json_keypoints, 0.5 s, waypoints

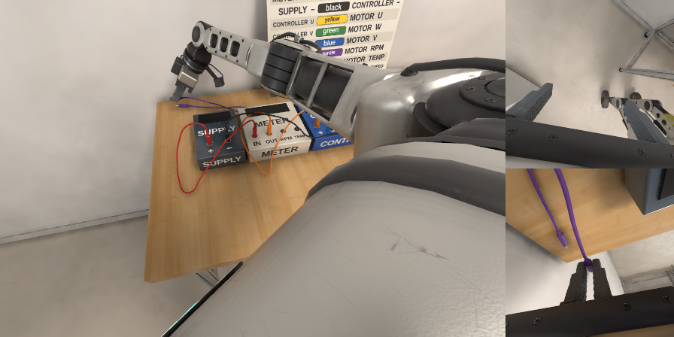R 679 -260 76, 39 46 -80, -76 65 0, 11. L 294 429 216, 20 -3 -98, -15 -99 0, 110. Base. Head -43 54. Camera 93 -49 479, 43 -39 -81, -68 -73 0
{"right": {"points": [631.6, -314.7, 172.0, 690.6, -269.6, 76.4, 667.3, -249.7, 76.4]}, "left": {"points": [270.5, 432.4, 333.7, 284.5, 364.3, 216.3, 303.6, 492.9, 215.9]}, "base": [0.0, 0.0, 0.000], "head": [-0.745, 0.949]}

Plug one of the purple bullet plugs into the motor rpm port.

{"right": {"points": [630.3, -309.8, 284.3, 668.9, -265.0, 179.4, 651.8, -254.7, 179.4]}, "left": {"points": [270.7, 432.4, 333.7, 284.6, 364.2, 216.3, 303.7, 492.8, 215.9]}}
